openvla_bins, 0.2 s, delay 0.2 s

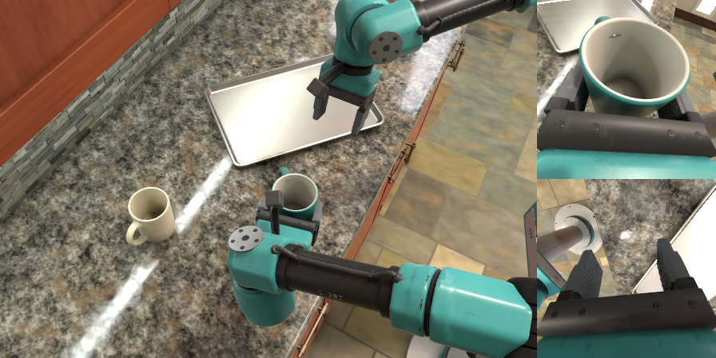R 131 -114 906, -13 77 62, -86 -40 32, 67. L 44 51 866, 26 -62 74, 96 23 -15, 78. Camera 914, 0 -56 -83

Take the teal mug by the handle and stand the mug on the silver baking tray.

127 133 129 129 115 114 175 143 122 136 129 148 155 184
